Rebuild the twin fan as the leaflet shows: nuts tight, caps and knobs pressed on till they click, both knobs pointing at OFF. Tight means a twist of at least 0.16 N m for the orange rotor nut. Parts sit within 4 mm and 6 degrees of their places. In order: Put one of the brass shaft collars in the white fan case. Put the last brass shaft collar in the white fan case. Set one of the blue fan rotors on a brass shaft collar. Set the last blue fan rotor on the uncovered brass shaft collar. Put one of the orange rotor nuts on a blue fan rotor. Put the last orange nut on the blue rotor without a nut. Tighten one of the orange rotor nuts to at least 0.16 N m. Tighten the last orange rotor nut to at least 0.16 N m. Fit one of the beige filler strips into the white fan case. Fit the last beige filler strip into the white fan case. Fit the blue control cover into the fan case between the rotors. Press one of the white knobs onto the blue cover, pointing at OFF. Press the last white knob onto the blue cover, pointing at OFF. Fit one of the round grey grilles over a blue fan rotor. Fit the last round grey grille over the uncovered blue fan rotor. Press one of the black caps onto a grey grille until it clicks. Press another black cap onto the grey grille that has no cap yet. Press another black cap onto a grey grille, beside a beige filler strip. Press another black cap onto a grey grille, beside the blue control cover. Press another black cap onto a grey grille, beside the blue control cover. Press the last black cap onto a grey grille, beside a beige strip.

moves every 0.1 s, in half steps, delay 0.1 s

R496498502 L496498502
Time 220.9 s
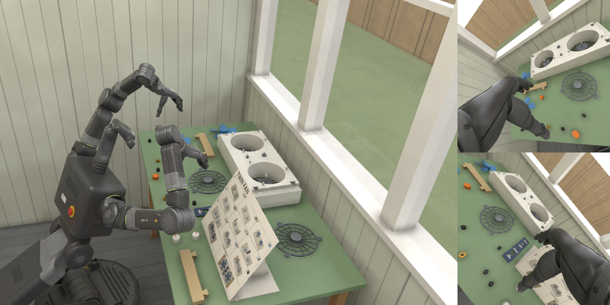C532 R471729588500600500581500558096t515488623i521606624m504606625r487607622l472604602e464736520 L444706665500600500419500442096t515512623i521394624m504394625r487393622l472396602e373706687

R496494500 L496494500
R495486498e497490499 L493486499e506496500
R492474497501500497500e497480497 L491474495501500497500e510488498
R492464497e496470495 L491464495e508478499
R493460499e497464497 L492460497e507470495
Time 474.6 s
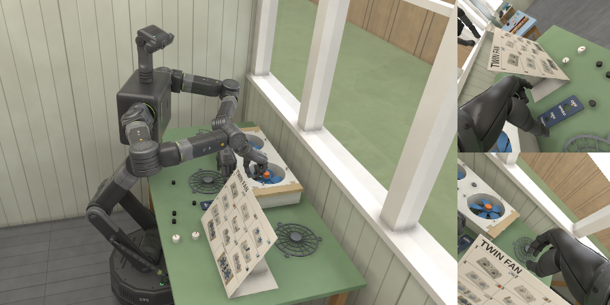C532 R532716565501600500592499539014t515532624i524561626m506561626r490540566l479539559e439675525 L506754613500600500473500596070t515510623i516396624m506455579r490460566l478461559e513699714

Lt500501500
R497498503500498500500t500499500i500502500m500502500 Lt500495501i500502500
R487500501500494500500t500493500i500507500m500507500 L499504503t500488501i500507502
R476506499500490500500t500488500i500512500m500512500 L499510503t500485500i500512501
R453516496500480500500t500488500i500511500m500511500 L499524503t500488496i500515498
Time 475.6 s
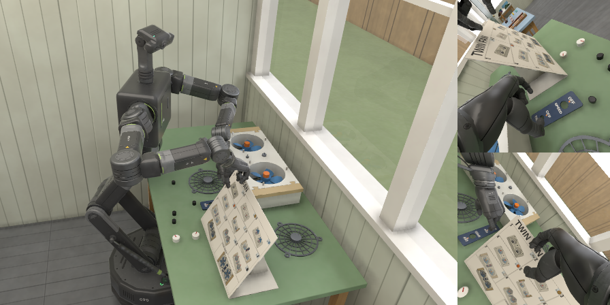C532 R515725563500600500577500564042t515518624i524575626m506575626r490540566l479539559e425683521 L506765613500600500473500596041t515492617i515415619m507456574r490460566l478461559e511706714

R402588489500454500500 L500578504499498498500e487544495
R404594488500456500500 L500568504t500501498
R407594489500456500500 L501548502
R406594487499456503500 L501538502
R407592489499456503500e458514509 L500522500
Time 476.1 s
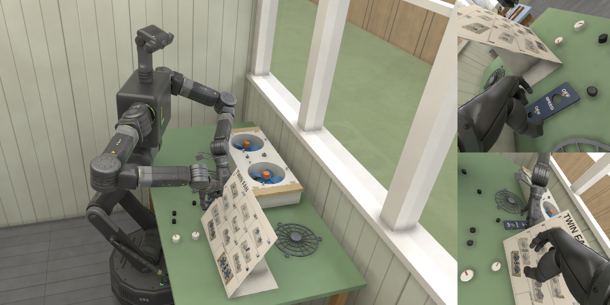C532 R488749559501600500544499590042t515518624i524575626m506575626r490540566l479539559e407689522 L506784613500600500471500596039t515491615i515416617m507456574r490460566l478461559e508716713

R406594487498456501500e463512509
R413594489500458500500e474510506
R417596487500460500500e490496502
R429596491500466500500e511490495
R446592495500474500500e529488492
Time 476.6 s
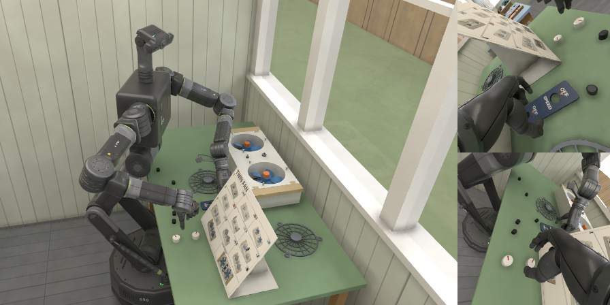C532 R468771556500600500513500599042t515518624i524575626m506575626r490540566l479539559e400691523 L506786613500600500471500596040t515491615i515416617m507456574r490460566l478461559e508718713

R467580499498484501500e541494489
R484562498498492501500e541500494
R494540500e532502493
R498522501500498500500
R501508502
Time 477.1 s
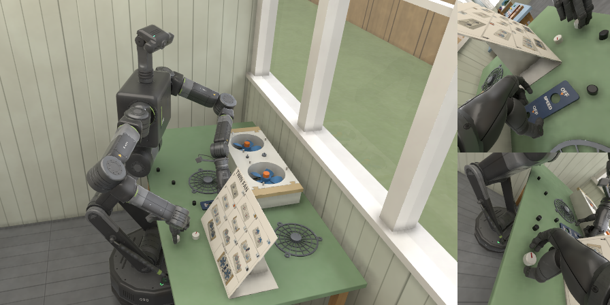C532 R460790554500600500499500600042t515518624i524575626m506575626r490540566l479539559e408690522 L506786613500600500471500596040t515491615i515416617m507456574r490460566l478461559e508718713

hold
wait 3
R501496502
R503496501 L501500502
hold
hold
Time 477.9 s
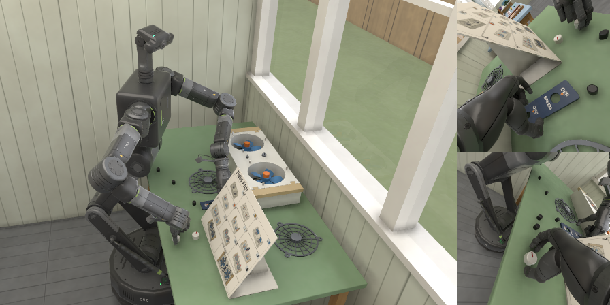C532 R460790554500600500499500600042t515518624i524575626m506575626r490540566l479539559e409690522 L506786613501600500471500596040t515491615i515416617m507456574r490460566l478461559e508718713

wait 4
R502498504t500506500i500494500m500494500
hold
Rt500506500i500494500m500494500
Rt500505500i500494500m500494500
Rt500504500i500494500m500494500
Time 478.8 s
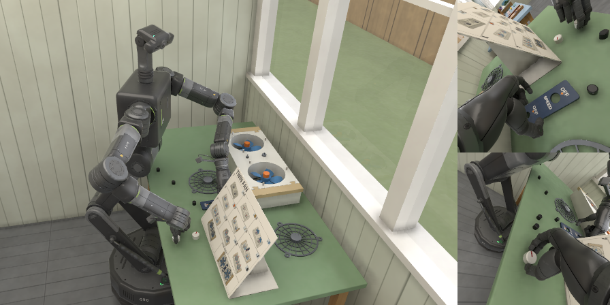C532 R461790555500600500499500600029t515524624i524568626m506568626r490540566l479539559e409690521 L506786613500600500471500596040t515491615i515416617m507456574r490460566l478461559e507718713

Rt500504500i500494500m500494500
Rt500505499i499497499m500498499
Rt501514496i499494498m500495497r500500498l500500498
Rt502523493i498491497m500491496r500500497
Rt503523492i498489496m500490495l501500497
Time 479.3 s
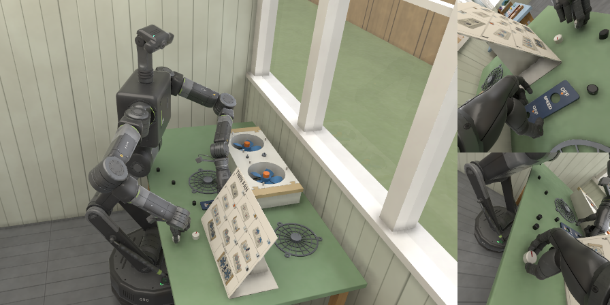C532 R461790555500600500499500600024t515526625i524565626m506565626r490540566l479539559e409690522 L506786613500600500471500596040t515491615i515416617m507456574r490460566l478461559e507718713

Rt503523493i498487496m500488496r500500497
Rr500500497l501501498
Rt502519495i499488497m500490497r500500497l500500498
Rt501516496i499490498m499493497r500500497l500500498 L500502504
Rr500500497l500500498 L498508505498498501500
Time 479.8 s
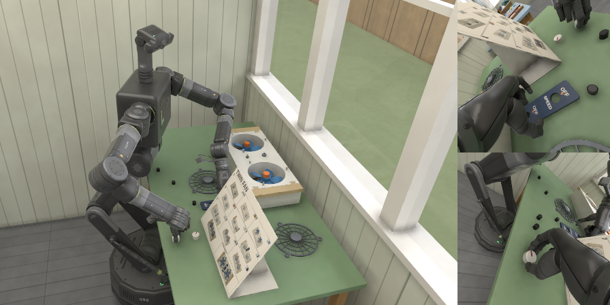C532 R461790555500600500499500600022t515527624i524565626m507564626r491540561l479540555e409690522 L506786613500600500471500596040t515491615i515416617m507456574r490460566l478461559e507718713

Rt502517495i498491497l500501498 L498514505
Rm500493497r499501498l500501498 L499518503
L501516502
L501514502
Rr500501499l500501499 L501510502
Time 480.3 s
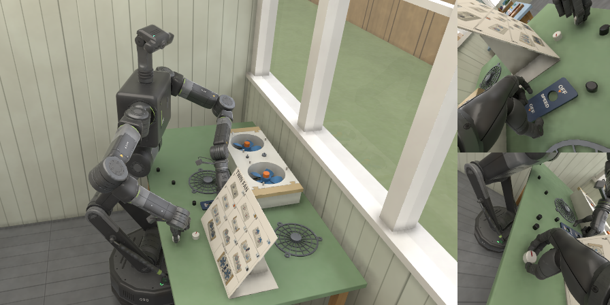C532 R461790555500600500499500600022t515527624i524565626m506564625r490540557l479541552e409690522 L506790614500600500471500596040t515491615i515416617m507456574r490460566l478461559e506720713

L499508503
hold
Rr500502499
hold
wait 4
L500504500
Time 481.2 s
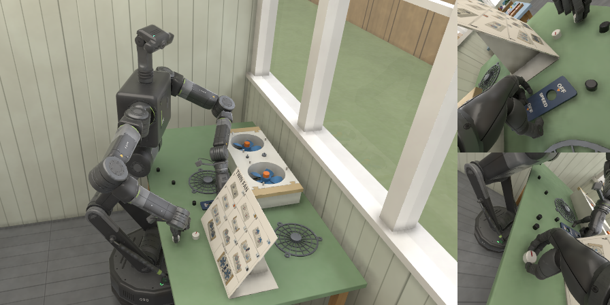C532 R461790555500600500499500600022t515527624i524565626m506564625r490543556l478542551e409690521 L506792614500600500471500596040t515491615i515416617m507456574r490460566l478461559e506721713

L500510500
L500514500
L501512502
L501508502
hold
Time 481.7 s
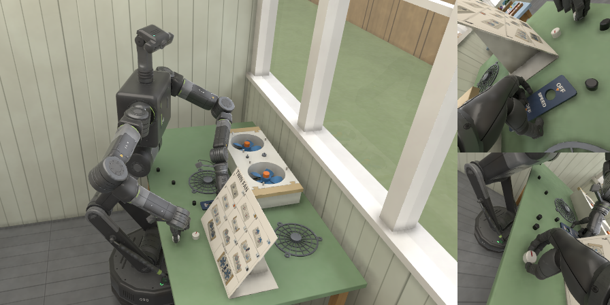C532 R460790555500600500499500600022t515527624i524565626m506564625r490543556l478542551e409690522 L506794613500600499471501596040t515491615i515416616m507456574r490460566l478461559e505722712

Lt500499501
Lt501499501i500499500
hold
R501498502 L502510504t501494493i500504493
L502514504500498500500
L501514502t501495493i501504493
L499510503500500500500t500500501i500500501
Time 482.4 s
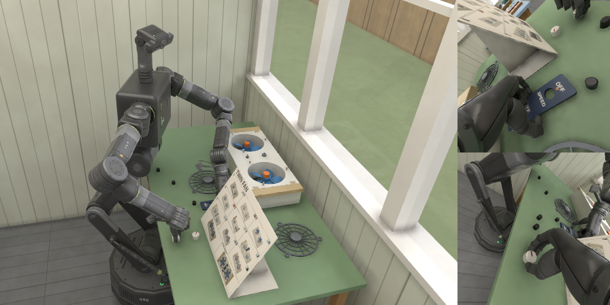C532 R460790555500600500499500600022t515527624i524565626m506564625r490543556l478542551e409690522 L506795614500600500470500596035t515488611i515419612m507456574r490460566l478461559e505723712

L499510503t500498503i500503502m500500499r500500499l500500499
L499512503t499496503i500505502m500500497r500500497l501500497
Lt500496502
L500516504t500495499i501505498m500500497r500500497l501499497
Lm500500497r500500497
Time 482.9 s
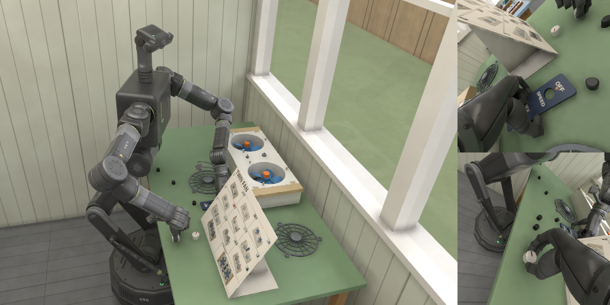C532 R460790555500600500499500600022t515527624i524565626m506564625r490543556l478542551e409690521 L506795613500600500470500595032t515486609i515421610m507456572r490460564l479461557e505724712

Lm500500497l500500498
Lt501494500m500500497r500500497l500500498
hold
Lm500500497r500499497l500499498
hold
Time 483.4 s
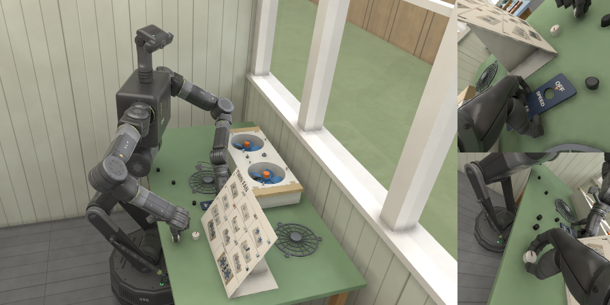C532 R460790555500600500499500600022t515527624i524565626m506564625r490543556l478542551e409690522 L506796613500600500470500595032t515486608i516421608m507456567r490460560l479460554e505724712

Lm500500497r500499498l500499498
hold
L500510504
L500508504m500499499r500499499
L500500504
L500490504
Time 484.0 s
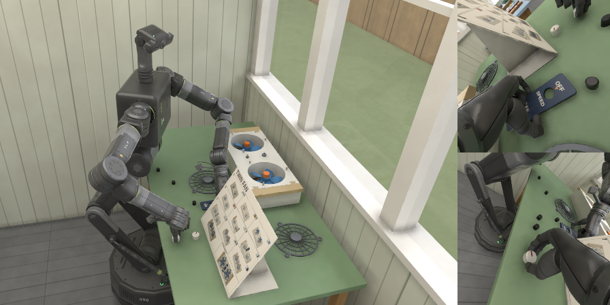C532 R460790555500600500499500600022t515527624i524565626m506564625r490543556l478542551e409690522 L506796613500600500470500595032t515485608i516421608m507455563r490458557l478459551e505724712

L502466506500498500500e510478504
L502438506498494501500e516464508
L506412508500490500500
L505396511500488500500
L509388516500482500500
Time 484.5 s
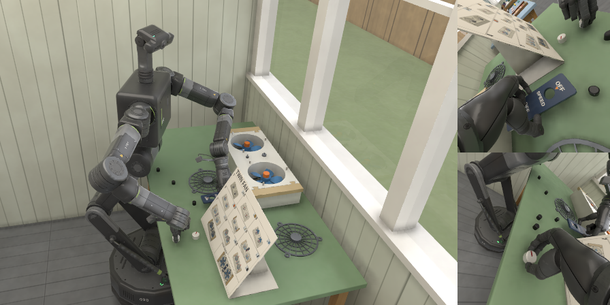C532 R461790555500600500499500600022t515527624i524565626m506564625r490543556l478542551e409690522 L507783614500600500466500594032t516485609i516421609m507455563r490458556l478459551e507718714

L513396521500474500500
L518418527501464502500e510464513
L522440532500456500500e507474512
L525466539500448500500
L527486545500442500500
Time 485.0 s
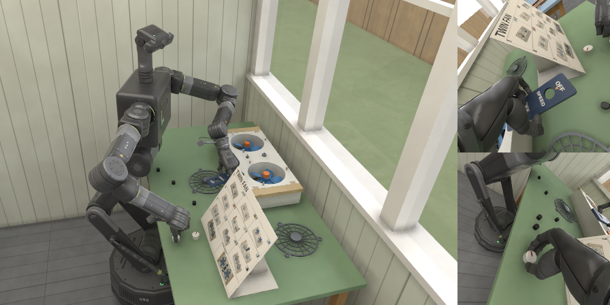C532 R460790555500600500499500600022t515527624i524565626m506564625r490543556l478542551e409690521 L511762620500600500440500580032t516485609i516421609m507455563r490458556l478459551e510708719

L530496546501438502500
L531498548502436499500
L530498546502436499500e497510493
L530500546502436499500e498508490
L532500545500436500500e497510488
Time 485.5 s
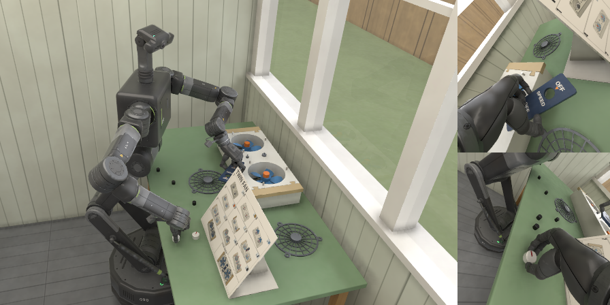C532 R461790555500600500499500600022t515527624i524565626m506564625r490543556l478542551e409690522 L518761632500600500408500538032t516485609i516421609m507455563r490458556l478459551e509711721

L531500548500436500500e497514488
L531500548502436499500e496514486
L531500548502436499500e496514484
L530500546502436499500e496512486
L530500546501436502500e505488487
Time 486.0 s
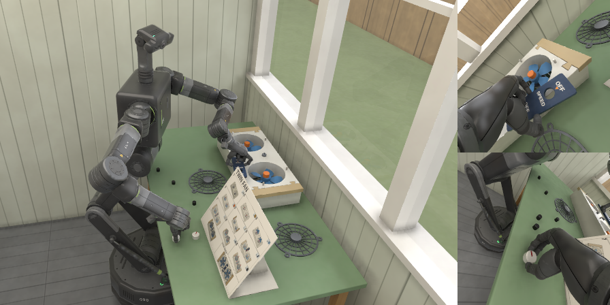C532 R461790555500600500499500600022t515527624i524565626m506564625r490543556l478542551e409690522 L526761643500600499401500484032t516485609i516421609m507455563r490458556l478459551e509714719

L530500546501436502500e514462486
Rt503517495i498490497m500494498 L531496548502436499500e516446487
L531498548502436499500e515444489
L531498548500436500500e513446490
L531498548500436500500e512446486
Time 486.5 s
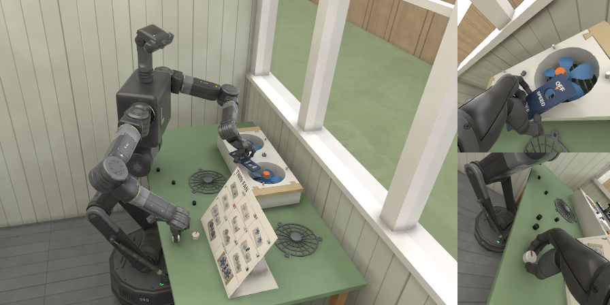C532 R461790555500600500499500600022t516527624i524565626m506564626r490543556l478542551e409690522 L534762654500600500424500435032t516485609i516421609m507455563r490458556l478459551e511706716

L531496548500436500500e509446490
L531496548500436500500e507452486
L531498548500436500500e504460490
L530498546500438500500e502476490
L531498548500438500500e501482493
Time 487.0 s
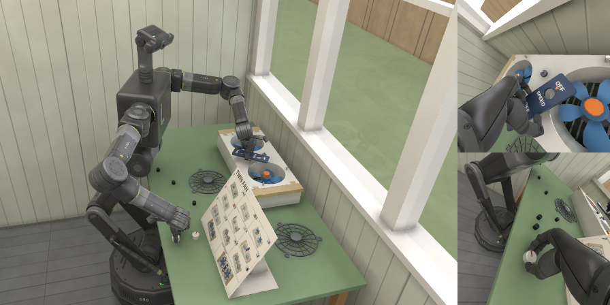C532 R461790555500600500499500600022t516527624i524565626m506564626r490543556l478542551e409690522 L541762666500600500470500405032t516485609i516421609m507455563r490458556l478459551e513695714

L529500549501438502500e501490493
L527502545500440500500e500500496
L524506537500450500500e500510494
L519512529500460500500
Rt501517495 L512514519500476500500
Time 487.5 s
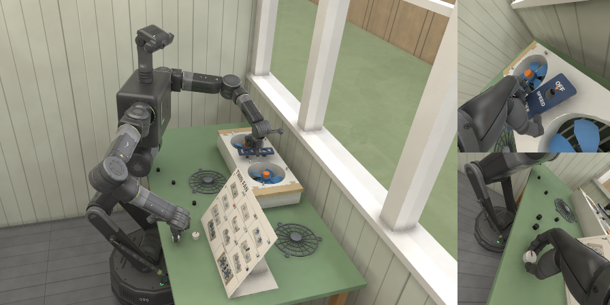C532 R461790555500600500499500600022t516527624i524565626m506564626r490543556l478542551e409690522 L548762676500600500519500402032t516485609i516421609m507455563r490458556l478459551e513693714

L505514511500486500500
L500506506
hold
hold
hold
hold
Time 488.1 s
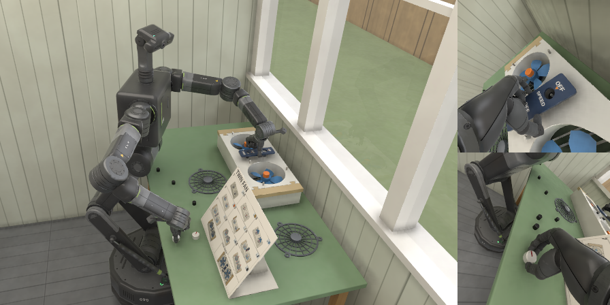C532 R461790555500600500499500600022t515527624i524565626m506564626r490543556l478542551e410690521 L549765678500600500528500404032t516485609i516421609m507455563r490458556l478459551e513695713

hold
L501502502502500499500
L501506502503500497500
L498510501
L498512501
L499512503
L499510503
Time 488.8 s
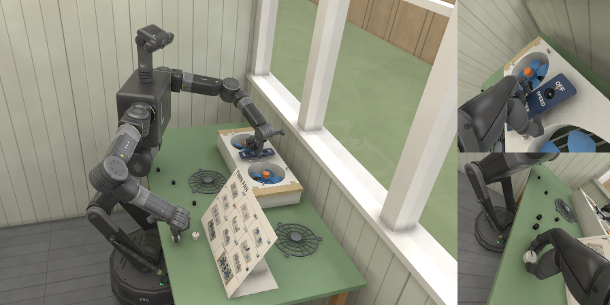C532 R461790555500600500499500600022t515527624i524565626m506564626r490543556l478542551e410690521 L550767678501600502528501404032t516485609i516421609m507455563r490458556l478459551e513697712

L499512503
L499516503
L499512503
hold
hold
